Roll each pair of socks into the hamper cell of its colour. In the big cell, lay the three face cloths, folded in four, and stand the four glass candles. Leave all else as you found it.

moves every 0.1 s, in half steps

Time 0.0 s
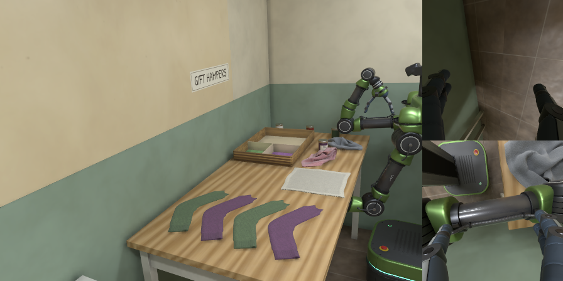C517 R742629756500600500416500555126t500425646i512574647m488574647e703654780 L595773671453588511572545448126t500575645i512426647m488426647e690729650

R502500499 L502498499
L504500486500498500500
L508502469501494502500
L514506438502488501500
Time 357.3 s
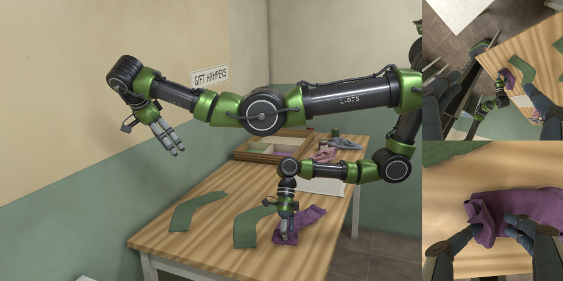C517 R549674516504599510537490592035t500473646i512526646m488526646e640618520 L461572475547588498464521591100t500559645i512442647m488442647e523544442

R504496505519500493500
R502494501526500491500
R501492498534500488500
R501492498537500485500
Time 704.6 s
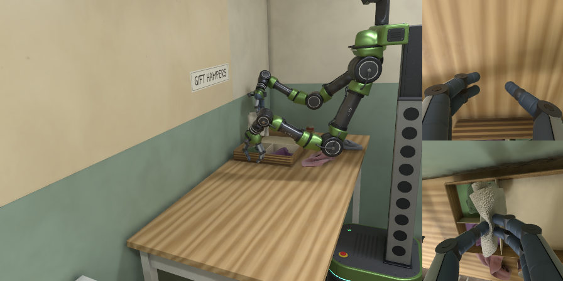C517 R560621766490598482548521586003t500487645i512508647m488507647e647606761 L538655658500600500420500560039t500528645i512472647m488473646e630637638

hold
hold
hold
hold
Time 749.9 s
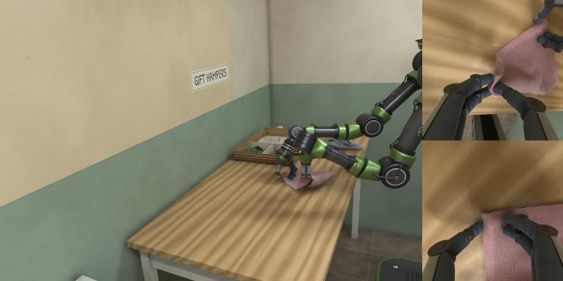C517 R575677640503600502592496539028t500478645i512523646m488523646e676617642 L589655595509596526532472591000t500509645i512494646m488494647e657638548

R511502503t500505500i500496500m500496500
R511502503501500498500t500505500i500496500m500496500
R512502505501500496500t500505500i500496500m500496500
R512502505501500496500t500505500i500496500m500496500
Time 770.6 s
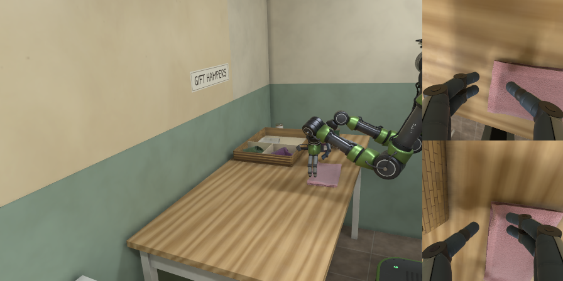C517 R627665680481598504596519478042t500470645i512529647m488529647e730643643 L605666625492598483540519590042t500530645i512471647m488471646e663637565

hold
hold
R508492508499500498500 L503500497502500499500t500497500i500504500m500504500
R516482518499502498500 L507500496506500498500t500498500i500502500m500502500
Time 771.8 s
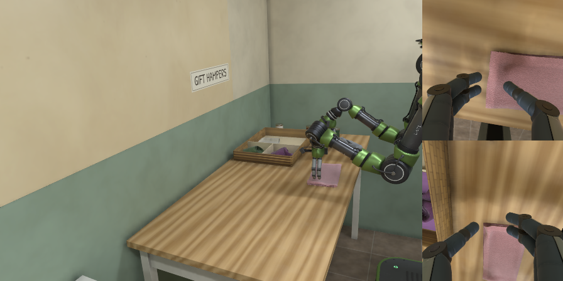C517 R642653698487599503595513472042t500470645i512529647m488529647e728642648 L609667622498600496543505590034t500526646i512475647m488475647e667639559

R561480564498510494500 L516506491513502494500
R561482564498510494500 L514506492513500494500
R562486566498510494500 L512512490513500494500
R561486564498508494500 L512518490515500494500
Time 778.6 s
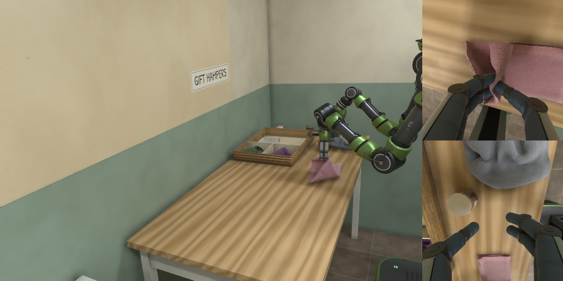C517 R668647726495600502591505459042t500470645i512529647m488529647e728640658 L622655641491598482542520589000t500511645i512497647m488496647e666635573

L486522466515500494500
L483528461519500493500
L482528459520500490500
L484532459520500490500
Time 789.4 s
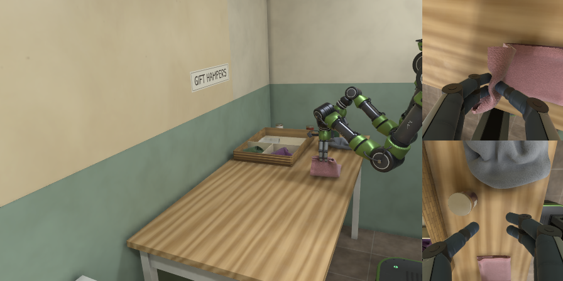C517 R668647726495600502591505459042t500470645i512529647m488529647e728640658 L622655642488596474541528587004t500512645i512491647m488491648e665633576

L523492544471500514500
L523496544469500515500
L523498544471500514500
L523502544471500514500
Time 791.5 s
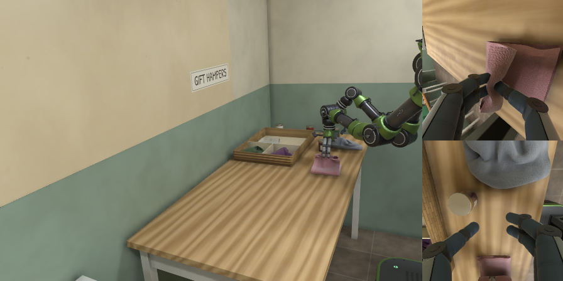C517 R668647726495600502591505459042t500470645i512529647m488529647e728640658 L633661665472575441532566568003t500510644i512490647m488490648e669617604

L511522526506500498500
L511522524508500498500
L511524524509500495500
L510526520509500495500
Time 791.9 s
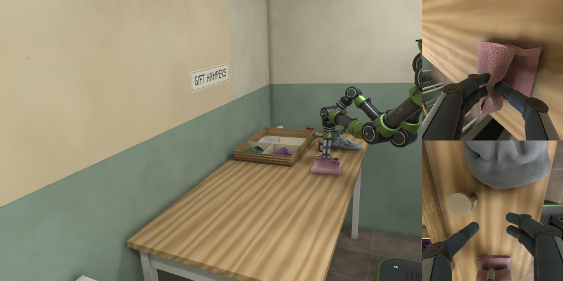C517 R668647726495600502591505459042t500470645i512529647m488529647e728640658 L635665669473578443533563570003t500510644i512490647m488490648e670615606

L507522519509500495500
L506518513508500498500
L504510507506500498500
hold
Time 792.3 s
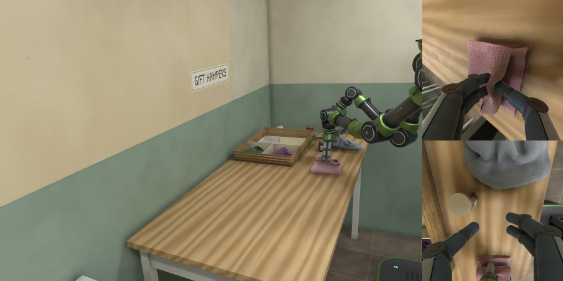C517 R668647726495600502591505459042t500470645i512529647m488529647e728640658 L636669672475580446534559573003t500511644i512490647m488490648e669614606

hold
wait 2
Lt500494497i500506496m500507495
Lt500509500i500491499m500491498
Lt500520501i500481499m500482498
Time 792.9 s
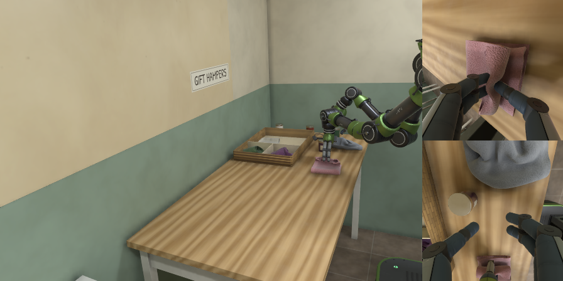C517 R668647726495600502591505459042t500470645i512529647m488529647e728640658 L636669672475581447534559573007t500512644i512488647m488488647e669615606

Lt500521502i500481500m500480500
Lt500515501m500485500
Lt500506500i500494500m500493500
Lt500501500m500498500
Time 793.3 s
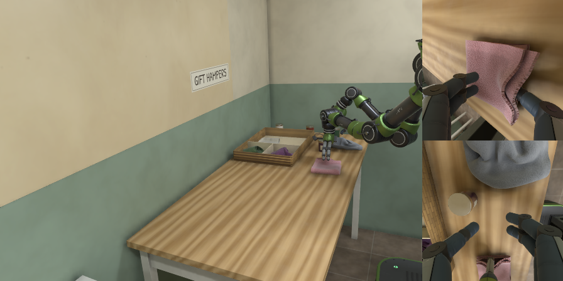C517 R668647726495600502591505459042t500470645i512529647m488529647e728640658 L636669672475581447534559573046t500532645i512469647m488469647e669615606

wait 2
L501498498502500499500
L502498499511500495500
L502498499522500490500
L502498499530500488500
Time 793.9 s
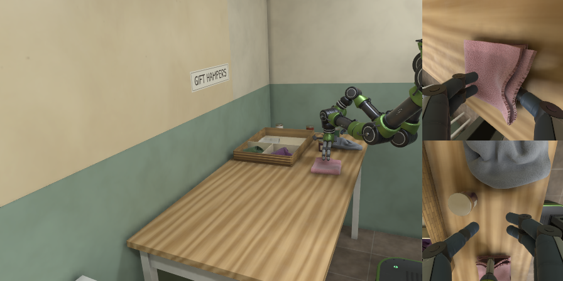C517 R668647726495600502591505459042t500470645i512529647m488529647e728640658 L636669673477584451536555576046t500532645i512469647m488469647e669616604

L502496501535500484500
L503496503535500484500
L504496507535500484500
L507496510535500484500
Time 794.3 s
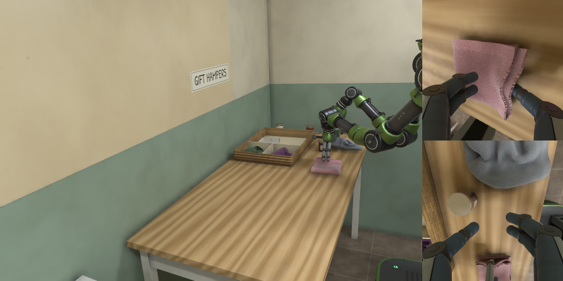C517 R668647726495600502591505459042t500470645i512529647m488529647e728640658 L637669674485593467540536584046t500532645i512469647m488469647e669622597

L508494512535500484500
L508494512537500483500
L508494512535500484500
L507494510529500486500
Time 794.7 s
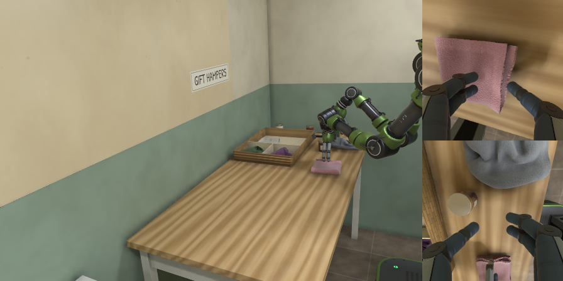C517 R668647726495600502591505459042t500470645i512529647m488529647e728640658 L638669677493599486542515589046t500532645i512469647m488469647e668627591

L508496512520500490500
L506498515
L509500516506500498500
L511500516
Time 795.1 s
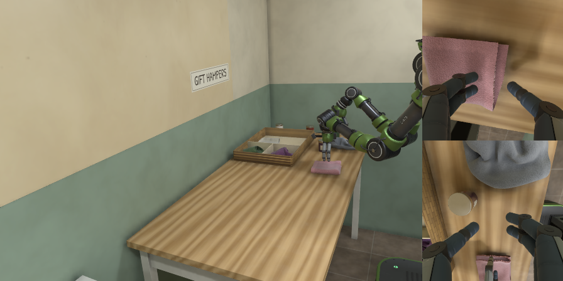C517 R668647726495600502591505459042t500470645i512529647m488529647e728640658 L639668680498600495543506590046t500532645i512469647m488469647e668628589

L511498516502500499500
L507498510
hold
hold
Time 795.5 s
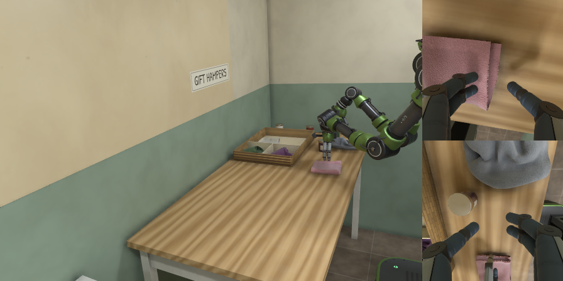C517 R668647726495600502591505459042t500470645i512529647m488529647e728640658 L641668682498600495543505590046t500532645i512469647m488469647e668627590

hold
hold
L501488496t500498500i500501500m500501500
L498478492t500493499i500505499m500505499
L492470479504500499500t500498500i500502500m500501500
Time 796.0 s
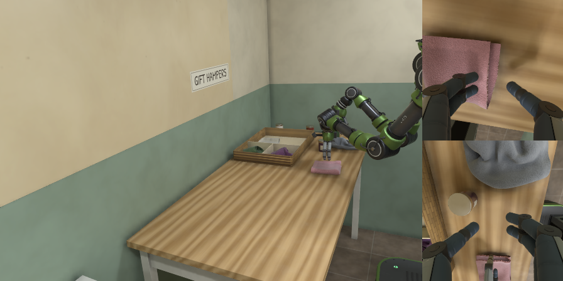C517 R668647726495600502591505459042t500470645i512529647m488529647e728640658 L641667682498600495543505590042t500530645i512470647m488471646e668627590

L485468463507500496500t500493498i500506499m500506499
L482474449513500494500t500500501i500501500m500501500
L477480440515500494500t500496500i500503500m500503500
L478486436517500493500t500502501i500499501m500499501
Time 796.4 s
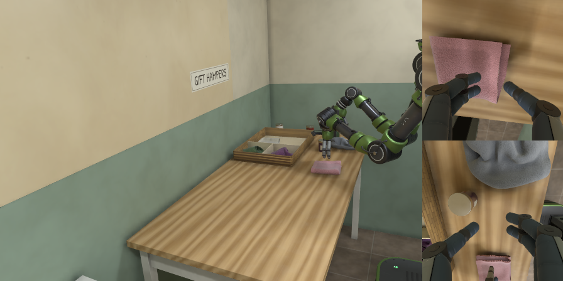C517 R668647726495600502591505459042t500470645i512529647m488529647e728640658 L638663676500600501543499590035t500526645i512474646m488474646e668630584

L475490434516500491500
L475494434516500491500i500499500
L475498432516500491500
L475502432517500493500t500501500
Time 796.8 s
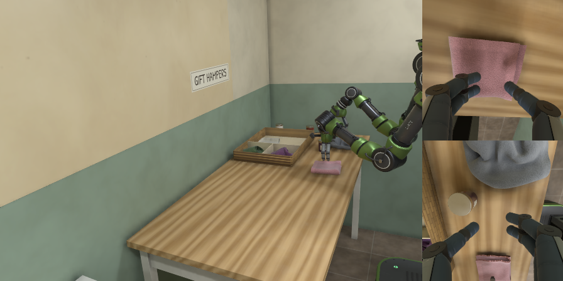C517 R668647726495600502591505459042t500470645i512529647m488529647e728640658 L634662666505599510542489590037t500527645i512473647m488473647e668635575

L475506432517500493500
L475510434518500491500
L476510436516500491500
L479508446514500492500
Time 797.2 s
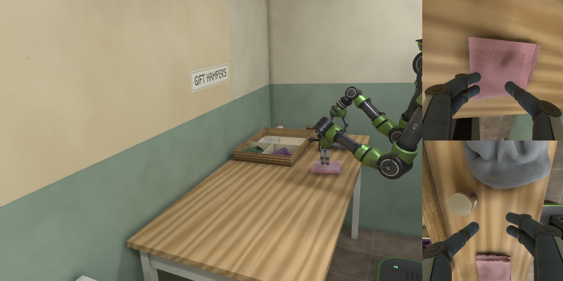C517 R668647726495600502591505459042t500470645i512529647m488529647e728640658 L630663656509598520541478588038t500528645i512473646m488473647e670638565

L483506455511500495500
L490504472508500498500
hold
L498500494502500499500
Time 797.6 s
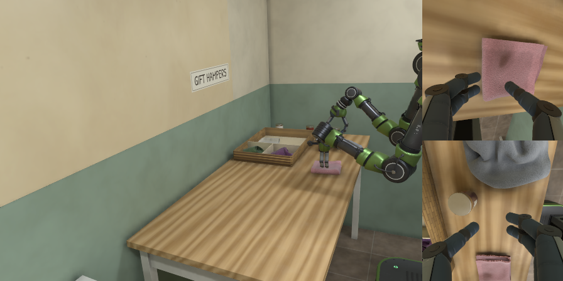C517 R668647726495600502591505459042t500470645i512529647m488529647e728640659 L627664650511596525541473587038t500528645i512473646m488473647e671639561

L501500496
hold
hold
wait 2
L500506500i500499500
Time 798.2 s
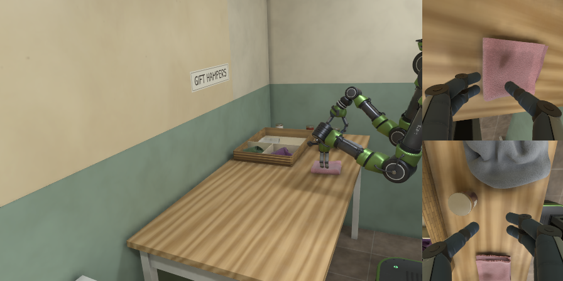C517 R668647726495600502591505459042t500470645i512529647m488529647e728640659 L627664650512596525541472587038t500528645i512473646m488473647e671640561

L501514502500498500500
L499528502498496501500
L501536504498494501500
L501542504
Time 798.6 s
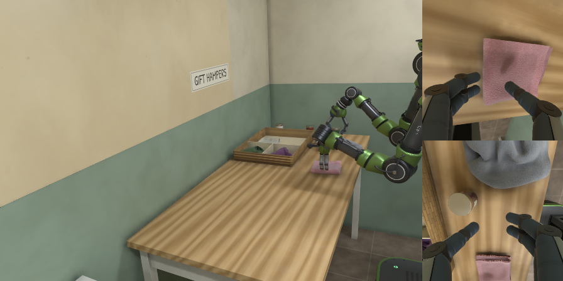C517 R668647726495600502591505459042t500470645i512529647m488529647e728640659 L627668651511596525539473588038t500528645i512472646m488473647e671640560

L501544502
L500540500501498502500
L499532498
L501520498
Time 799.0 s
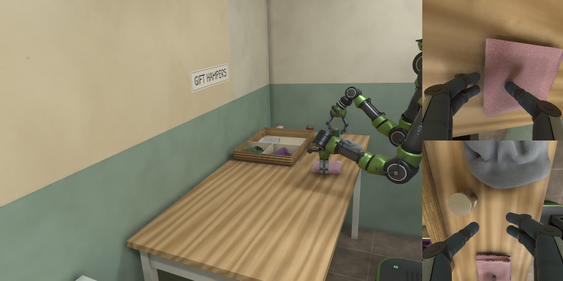C517 R668647726495600502591505459042t500470645i512529647m488529647e728640659 L627674651511596525538473588038t500528645i512472646m488473647e672640559

L501510498
hold
Lt500501500
Lm500499500
hold
Lt500496500i500504500m500504500
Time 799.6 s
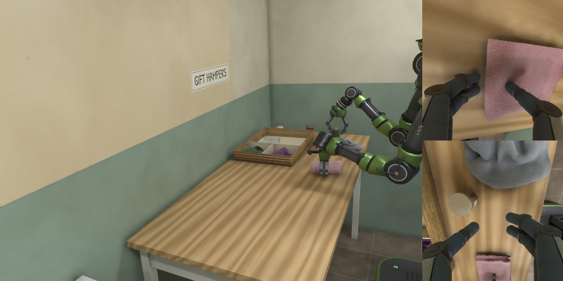C517 R668647726495600502591505459042t500470645i512529647m488529647e728640659 L627676651510596525538473589039t500529645i512472646m488473647e673640559

L502500501502500499500t500495500i500505500m500505500
L502500501505500496500t500495500m500505500
L503498503507500496500t500495500i500505500m500505500
L502498501509500495500t500495500i500505500m500505500
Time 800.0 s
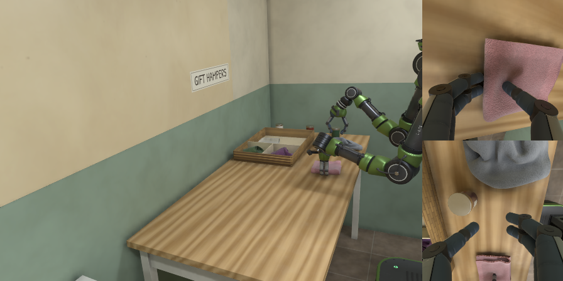C517 R668647726495600502591505459042t500470645i512529647m488529647e728640659 L627676652512596527538470588028t500523646i512478646m488479647e673640559

L503498503510500497500t500495500m500505500
L502500501512500497500t500495500i500505500m500505500
L503500503512500497500t500494500i500505500m500505500
L501500504513500494500t500494500i500505500m500506500
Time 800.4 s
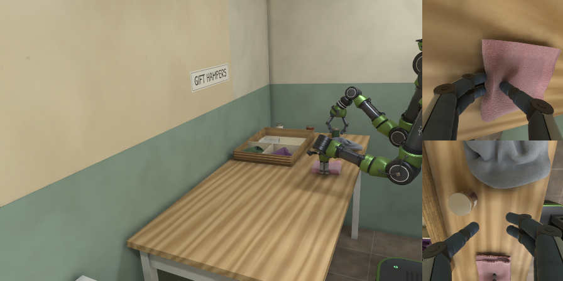C517 R668647726495600502591505459042t500470645i512529647m488529647e728640659 L628676653514594533537465586018t500519646i512483647m488484647e673641558

L503500503515500494500t500494500i500505500m500506500
L503500503519500493500t500493499i500505500m500506499
L502502501523500492500t500493499i500505500m500507499
L502502501522500490500t500492499i500506500m500507499
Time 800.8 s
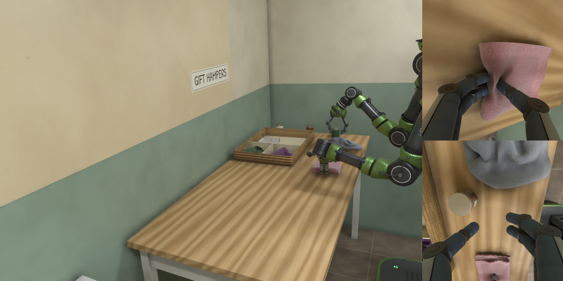C517 R668647726495600502591505459042t500470645i512529647m488529647e728640659 L628676654518589542535454582010t500515647i512487647m488488647e674641556

L502502499517498493500t500498499i500506499
Li500507499m500507499
L502500499506500498500i500507499m500507499
Lm500507500
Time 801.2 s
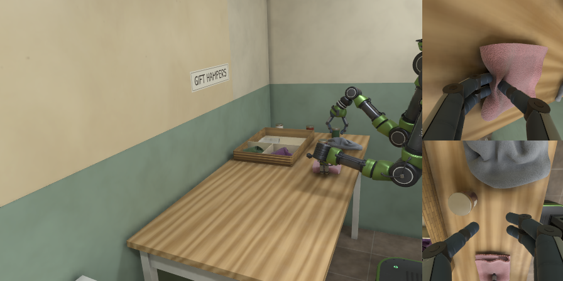C517 R668647726495600502591505459042t500470645i512529647m488529647e728640659 L628676654520586547534449579008t500517647i512492647m488492648e674641555

Li500506499m500507499
L499498498500500500500i500506500m500507499
Li500506499m500504498
Lt500493498i500504499m500505498
L502500499t500486495i500508496m500510496
Lt500481492i500512494m500515494
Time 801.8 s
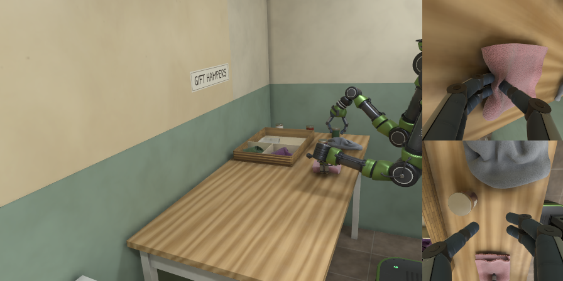C517 R668647726495600502591505459042t500470645i512529647m488529647e728640659 L628676654520586547534449579006t500518647i512495648m488495648e674641555

Lt500479491i500514493m500516493
Li500513493m500515492
L501498498
L502492499
L502484499
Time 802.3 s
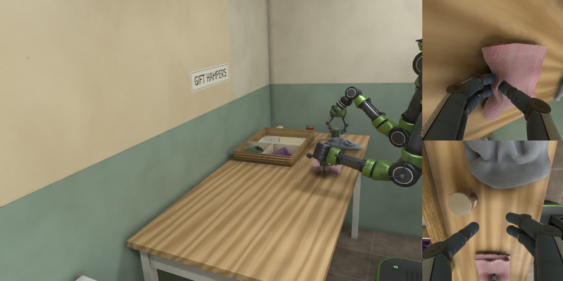C517 R668647726495600502591505459042t500470645i512529647m488529647e728640659 L628675654520586547534449579004t500517646i512495647m488496647e674641555

L503472503
L504462505498500501500
L505454509496500501500
L505452509494502502500
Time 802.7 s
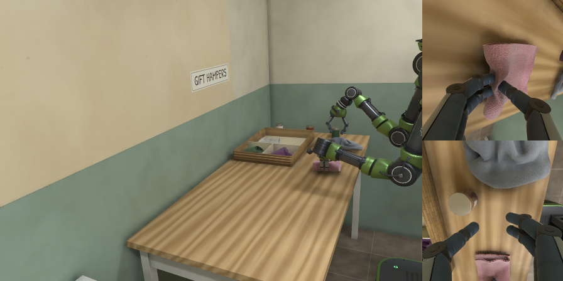C517 R668647726495600502591505459042t500470645i512529647m488529647e728640659 L629670655520587546534450580004t500517646i512495647m488496647e674641556

L505452511495502504500
L507452510495502504500
L507452510495502504500
L505452511492500502500
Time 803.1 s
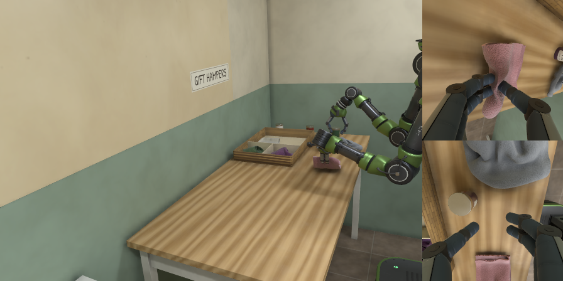C517 R668647726495600502591505459042t500470645i512529647m488529647e728640659 L629662657519588543536453581004t500516646i512495647m488495647e672640558

L505452511492500502500
L505454511492502502500
L505458509
L504468507
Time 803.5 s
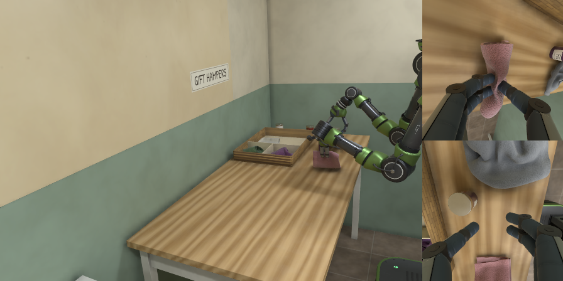C517 R668647726495600502591505459042t500470645i512529647m488529647e728640659 L630656659518590539537457582004t500516646i512495647m488495647e670639562

L503480503498500501500
hold
hold
hold
hold
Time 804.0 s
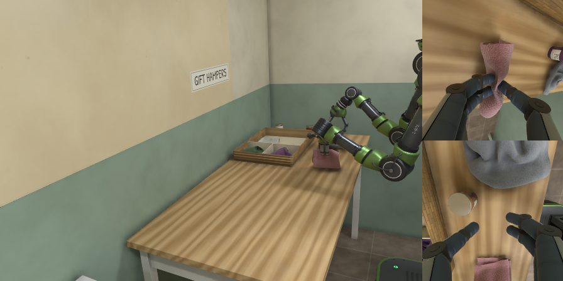C517 R668647726495600502591505459042t500470645i512529647m488529647e728640658 L630654659518590539537457583004t500516646i512495647m488495647e669639563

L501498498
R501496496 L502490499499500502500
R500492492502498499500 L502478501
R500484484502496499500 L501460504495502504500
R497478476500494500500 L502442508492502502500
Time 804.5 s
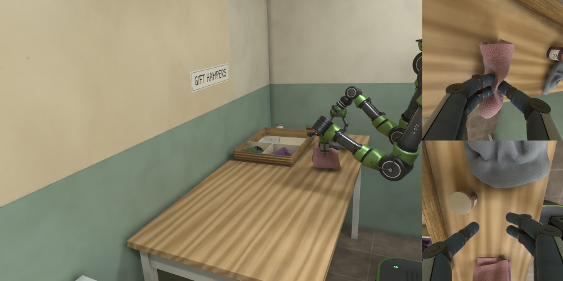C517 R668646725495600502592505460042t500470645i512529647m488529647e728640658 L630651660517591538537459583004t500516646i512495647m488495647e669638564

R498474471500494500500 L501428510491502505500
R498472469500492500500 L498420515491502505500
R497470468500492500500 L491420521489502505500
R497470466500492500500 L481426530489504505500
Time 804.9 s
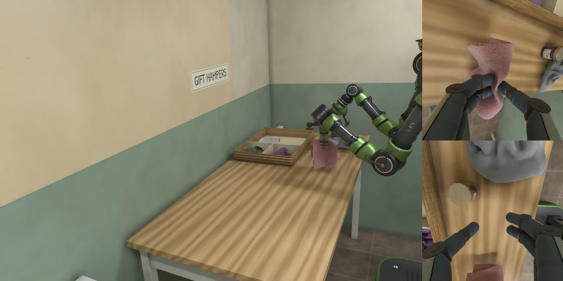C517 R667642721495600502593505464042t500470645i512529647m488529647e727640658 L630640662515593533539464585004t500516646i512495647m488495647e664635571

R497470466500492500500 L471432537491504505500
R497472466500492500500 L464440541491504505500
R497474466500492500500 L459446545491504505500
R497476461500492500500 L456450550493504504500
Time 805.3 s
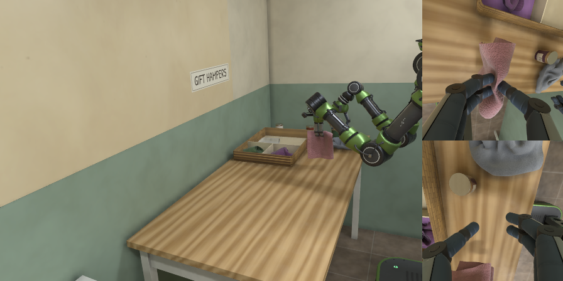C517 R666638716495600502595505468042t500470645i512529647m488529647e726640658 L625630669513595527542470586004t500516646i512495647m488495648e656628582

R497478459500492500500 L454456552493504504500
R497482459 L453462555493502504500
R497484459498494501500 L451470555495502504500
R498486457498492501500 L450476558495502504500
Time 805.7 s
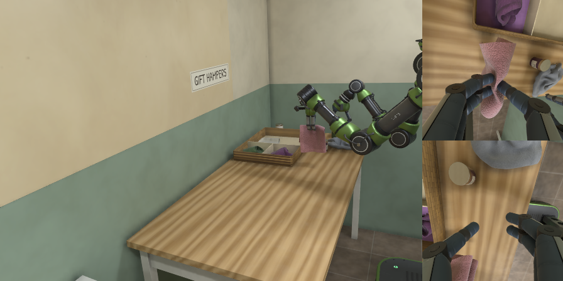C517 R666635710495600502596505471042t500470645i512529647m488529647e726640656 L617624678512597523544474586004t500515646i512494647m488495648e649618592

R498488457500492500500 L448484558
R498490457500492500500 L446488561497502503500
R496488457500492500500 L446490561
R496488457500492500500 L446490559497502503500
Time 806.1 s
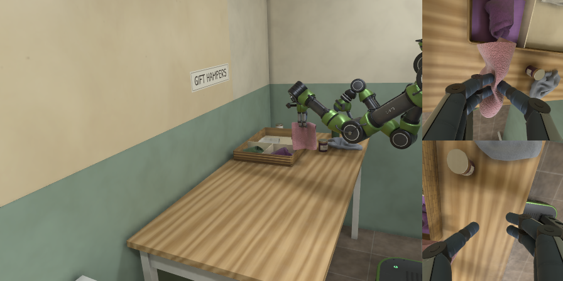C517 R665634703495600502597505475042t500470645i512529647m488529647e726641654 L608622688511597520545477586004t500515646i512494647m488495648e643608600

R497490459 L451490553
R499492465500494500500 L460492544
R501494475 L473494530499500502500
L486496516
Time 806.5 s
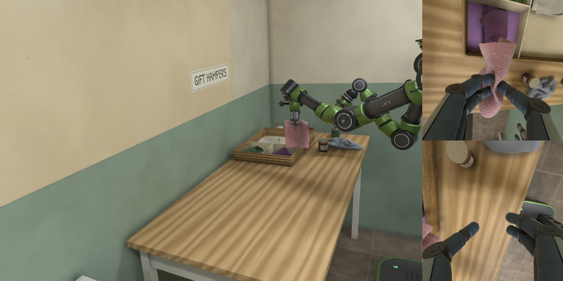C517 R664632698495600501598505479042t500470645i512529647m488529647e727641653 L601621696511598519546479586004t500515646i512494647m488495648e639597605

R502496491 L493496506
hold
hold
hold
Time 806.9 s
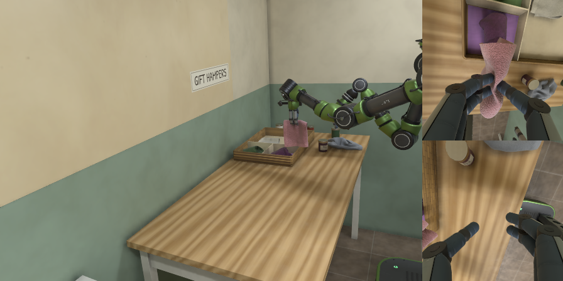C517 R665632697495600501598505479042t500470645i512529647m488529647e727641652 L601621697510598518546479586004t500515646i512494647m488495648e638595606

hold
hold
hold
L501496496
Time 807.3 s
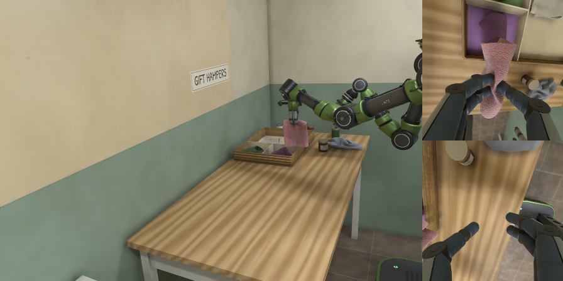C517 R665632697495600501598505479042t500470645i512529647m488529647e727641652 L600621697510598518546479586004t500515646i512494647m488495648e638595606

hold
hold
L501498496
hold
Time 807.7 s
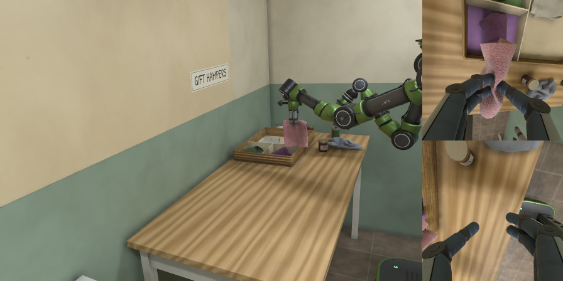C517 R665632697495600501598505479042t500470645i512529647m488529647e727641652 L600621697510598518546479586004t500515646i512494647m488495648e638595606

hold
hold
hold
hold
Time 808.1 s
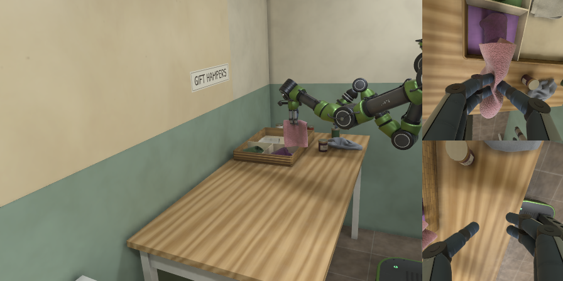C517 R665632697495600501598505479042t500470645i512529647m488529647e727641652 L600621697510598518546479586004t500515646i512494647m488495648e638595606

B501498500
B504494500
B509487500
B514479500
